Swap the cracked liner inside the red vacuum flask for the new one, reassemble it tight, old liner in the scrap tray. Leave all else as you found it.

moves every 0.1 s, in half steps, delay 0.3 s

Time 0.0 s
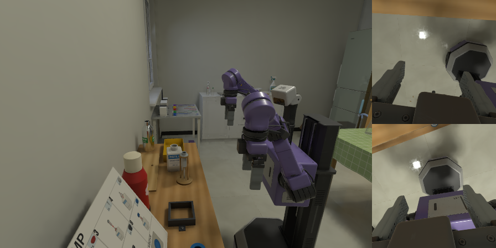C519 R554580493500600500506500600094e607571539 L550591383500600500506500600094e592572445

hold
R500498500 L500498500
R500494500e500494500 L500492500e500494500
R500486500e500486500 L500486500e500486500
R500478500e500476500 L500478500e500476502
R500468500e500468500 L500470500e500470502
R500462500e500462500 L500462502e500462502
R500454500e500456500 L500454500e500456500
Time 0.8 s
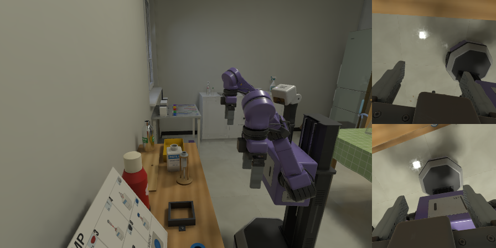C519 R554578493500600500506500600094e607570539 L550589383500600500506500600094e592571445

R500448500e500452498 L500448500e502450498
R500440500e503448495 L500440500e503446495
R500434500e505446495 L500434500e505442493
R500436500e506444497 L500438500e503444495
R500440500e502446500 L502442500e502444498
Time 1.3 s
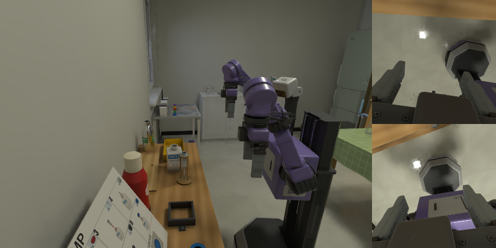C519 R554569493500600500506500600094e607561539 L550580383500600500506500600094e592563445

R500442500e500446500 L500444502e500446500
R500444500e500446502 L500446502e500446502
R500442500e500446502 L500444500e500446500
R500442500e500446500 L500444500e500446500
R500442500e500446500 L500444500e500446498
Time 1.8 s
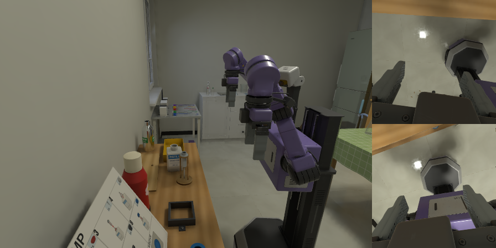C519 R554557493499600499506501600094e608549539 L550567383500600500506500600094e593550444

R500442500e500446500 L500444500e500446500
R500442500e500446500 L500444500e500446500
R500442500e500446500 L500444500e502446500
R500440500e500446500 L500444500e502444498
R500440498e500446500 L500442500e502444498
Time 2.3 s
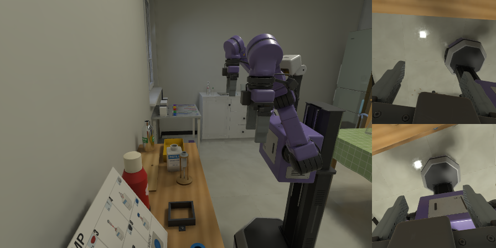C519 R554543493499600499506501600094e608536539 L550554383500600500506500600094e593537444

R500444498e498446500 L500446500e500446500
R498444500e500446500 L500446502e500446500
R498442500e500446500 L500444502e500446500
R498440500e500446500 L500442500e500446498
R500440500e500446500 L500442500e500446498
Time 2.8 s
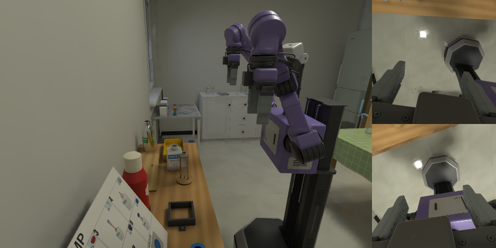C519 R555531493499600499506501600094e608524539 L550541383500600500506500600094e593525444

R500442500e500446500 L502444500e500446498
R500442500e500446500 L500444500e502446500
R500442500e500446500 L500444500e502446500
R500442500e500446502 L500444500e500446500
R500444500e498446502 L500446500e498446502
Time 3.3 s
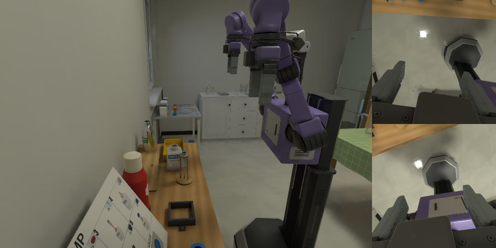C519 R554518493499600499506501600094e608511539 L550528383500600500506500600094e593512444

R500442500e500446500 L500444502e500446500
R500442500e500446500 L500444502e502446500
R500442500e500446500 L500442500e502446500
R500442500e500446500 L502444500e500446500
R500442500e500446500 L500444500e500446500
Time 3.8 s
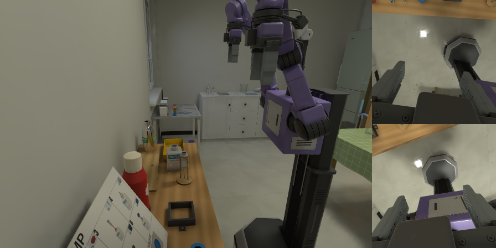C519 R554507493499600499506501600094e608499539 L550517383500600500506500600094e593500444

R500444500e498446500 L500446500e500446500
R500442498e500446500 L500444500e500446500
R500442500e500446500 L500444500e500446500
R500446500e498446500 L500448502e498446502
R500452500e495446505 L500454502e497448507
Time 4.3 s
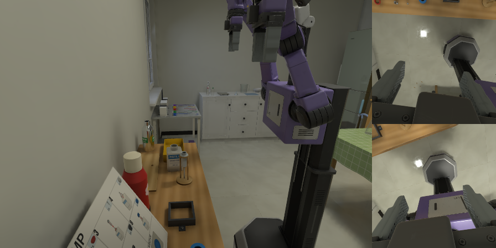C519 R554493493499600499506501600094e608486539 L550504383500600500506500600094e593487444

R498460500e495452507 L500462500e495454509
R498468500e497462505 L500468500e497466505
R500478500e500474502 L500476500e498476502
R500486500e500486500 L500484500e500486500
hold
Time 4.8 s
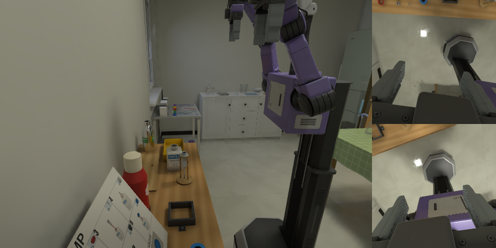C519 R554482493500600500506500600094e607474539 L550493383500600500506500600094e593476445

hold
hold
B501500502
B509500511
B521500527
L498500498 B534501544
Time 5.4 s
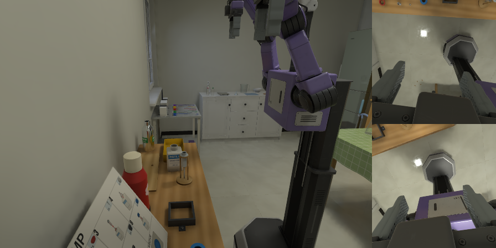C519 R554480493500600500506500600094e607471539 L550491383500600500506500600094e592472445

R487504494 B544502558
L489506494 B551503568
R493502493 B555504572
B556504572
L508498497 B553503566
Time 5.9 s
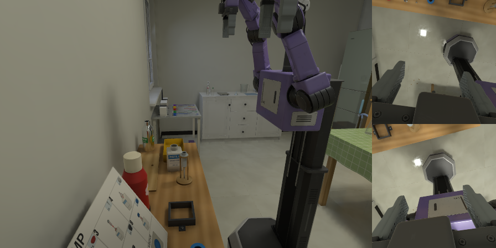C519 R544480484499600500495500600094e590471535 L551490374500600500495500600094e586472440

B545503557
L502498502 B535502546
B523501530
B510501512
R510496509 L506494509
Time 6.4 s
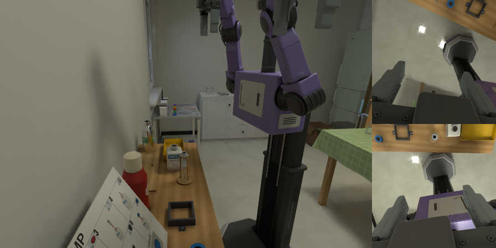C519 R522480459500600500473500596094e555471519 L555491354500600500473500596094e574472426

R508496511
hold
hold
hold
hold
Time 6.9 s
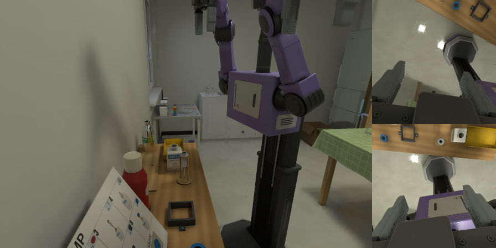C519 R518480450500600500466500594094e548471515 L557491348500600500466500594094e572472422

hold
hold
L503498504
hold
hold
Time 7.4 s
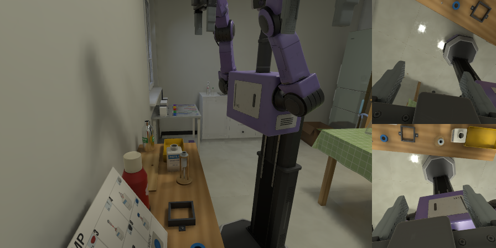C519 R517480451500600500466500594094e548471515 L557491348500600500466500594094e572472422

B500500500
L498504498
L491518495504496497500
L480538489507492493500e495502485
L465562484510490488500e496504476
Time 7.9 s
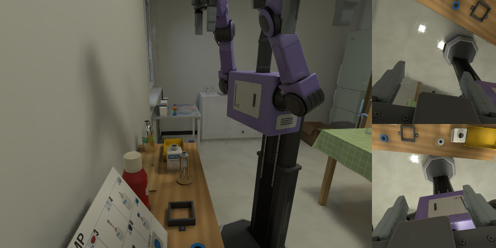C519 R518480451500600500466500594094e548471515 L557491348500600500466500594094e572472422

L452586478512488486500e495506470
L441608477513486482500e488510464
L434628481511484480500e486512456
L427642488509486478500e486516452
L420652497504490477500e485520450
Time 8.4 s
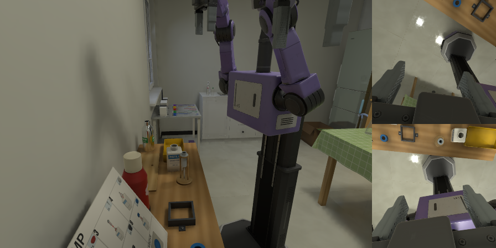C519 R518480451500600500466500594094e548471515 L552500346506600505461497592094e571473419

L414658508501494480500e485522448
L408658520497500482500e487522447
L402654533492504489500e489522449
L398642546489510498500e492524451
L394626558489512508500e494524454
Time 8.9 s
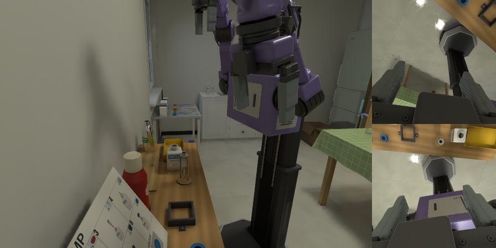C519 R518480451500600500466500594094e548471515 L536532343522597513452499588094e567477408

L392606567489514516500e497522458
L391586573490514522500e499520460
L395564574492514526500e500518464
L402544571495512529500e503516469
L414528565499510529500e504514473
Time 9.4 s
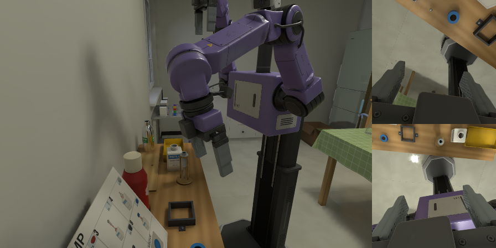C519 R518480451500600500466500594094e548471515 L516560352526596506456506590094e565483397

L428516557500508526500e505510479
L446506543499506520500e505508483
L468502528500504514500
L486500513
hold
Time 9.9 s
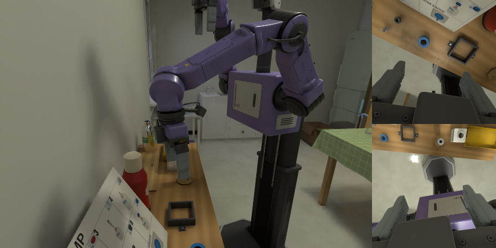C519 R518480451500600500466500594094e548471515 L493573368506600500465502594094e564486391

hold
hold
hold
R496506499
R487514496502500498500
R476526492501502494500
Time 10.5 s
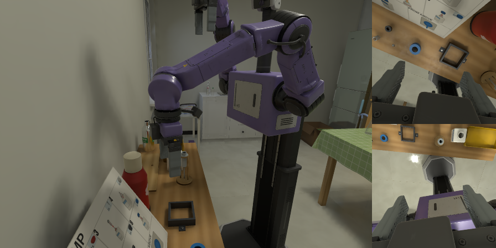C519 R518480451500600500466500594094e548471515 L489573372500600500466500594094e565487389

R465540488503502491500e465510498
R455554483503502491500e453514500
R444568479503500491500e443518497
R435580474501498492500e439524496
R426594470497496494500e434530495
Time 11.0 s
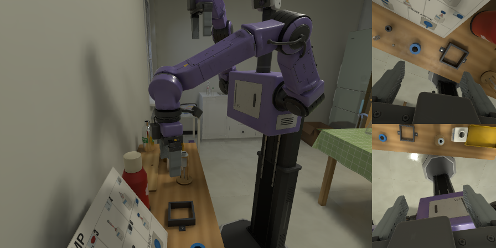C519 R514485449504600501467500594094e545472514 L489573372500600500466500594094e565487389

R419606465495494497500e430538496
R412618460492492501500e426544496
R410628456491488506500e422550497
R405636453488484510500e423556501
R405642451484480515500e425562500
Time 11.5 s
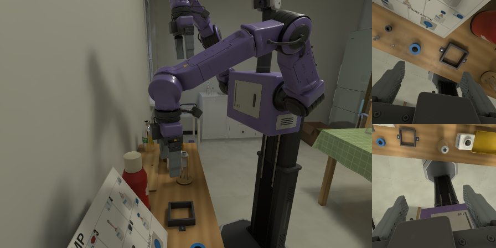C519 R498505443509600501465502594094e531477513 L489573372500600500466500594094e565487389

R406642449483474519500e428568504
R412640448480470524500e432570505
R418632447478466528500e437570509
R426624446477464530500e443572510
R434612446477464530500e449572511
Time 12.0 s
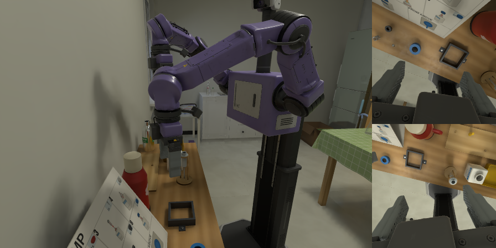C519 R477536433501600492451507587094e514491512 L489573372500600500466500594094e565487389

R445600448477464530500e457568511
R454586453478464528500e464564512
R462572456480466528500e471560511
R471558462482470525500e475552510
R480544467484476523500e482542511
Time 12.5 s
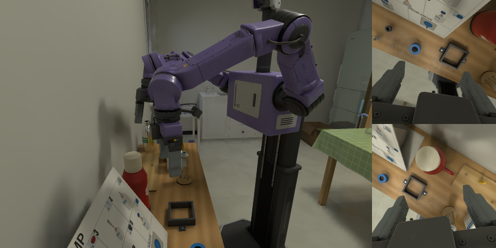C519 R462562421484595474428507569094e502507513 L489573372500600500466500594094e565487389

R487532474487480516500e486534511 L500498500
R491520483490486512500e489524508
R494512491495492507500
hold
hold
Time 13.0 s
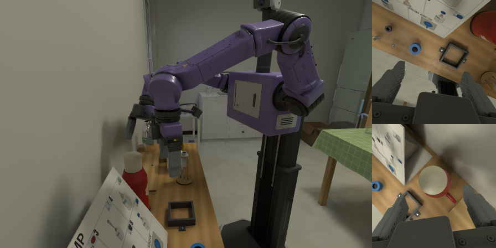C519 R457573413476588459415501552094e497518515 L489573372500600500466500594094e565487389

hold
hold
L500500500500506500500
L500500500500544500500
L500500500500588500500
L500500500500612500500
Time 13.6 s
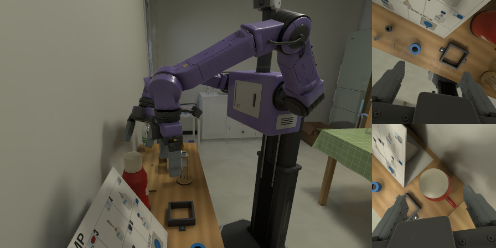C519 R456574412475587457413500550094e496520516 L489573372500600500466500594094e565487389

L500500500500612500500
L502500500500606500500e516524461
L500500502500604500500
L500500502500604500500
L500500500500604500500
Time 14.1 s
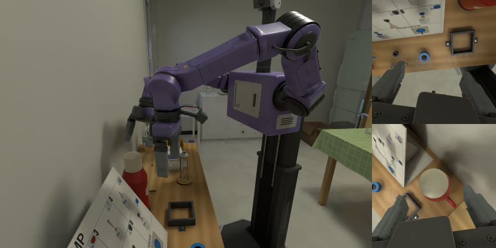C519 R456574412475587457413500550094e496520516 L489573372500600500524500597094e567490383

L500498500500604500500
L500500500500598500500
L500500500500568500500e509520478
hold
hold
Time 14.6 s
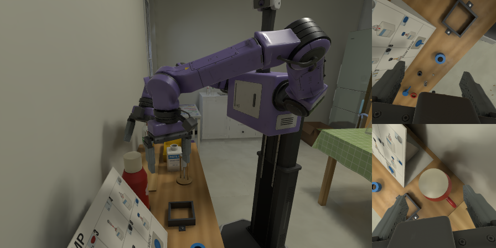C519 R456574412475587457413500550094e496520516 L489573372500600500590500543094e569495376

hold
R494524489
R488550476
R482572465
R479574461498500500497
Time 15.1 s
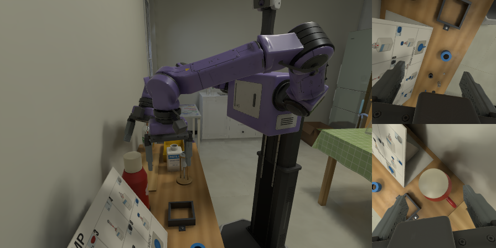C519 R456574412475587457413500550094e496520516 L489573372500600500598500522094e570498373

R482562466
R488546478
R494524489
R497510496
hold
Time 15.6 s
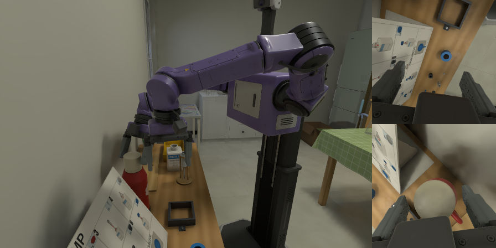C519 R452589405475587457413500550091e498529506 L489573372500600500597500522094e570498373

hold
hold
R498498500500500500467
hold
hold
hold
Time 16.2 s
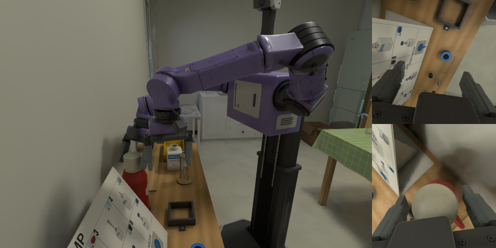C519 R452591404475586456413500550091e499531504 L489573372500600500597500522094e570498373

hold
R502500502500500500492
hold
hold
R500500500
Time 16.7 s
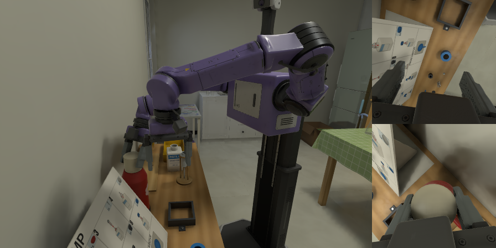C519 R451591404475586456413500550063e499531504 L489573372500600500597500522094e570498373

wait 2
R500466500e499492504 L500500500500500502500
R500434502
R507410503500502500500
R519416507500504500500 L499498504500502500500
R547448514500508500500 L483500519498512500500
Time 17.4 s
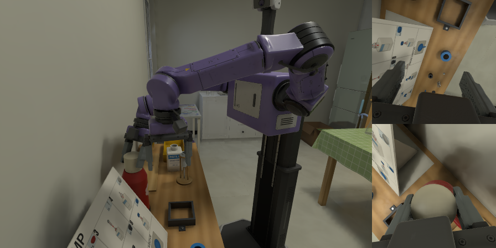C519 R452591404475587456413500550063e499531504 L489573372500600500597500522094e570498373

R573488526500510500500e490450546 L464504537498524500489
R597530534500514500500e490454548 L443508556500536500500
R604552541500516500500e496458539 L432510566500542500490
R608570541502516498500e504462522 L425510571500546500500
R606582539502518498500e509470505 L427510571500546500495
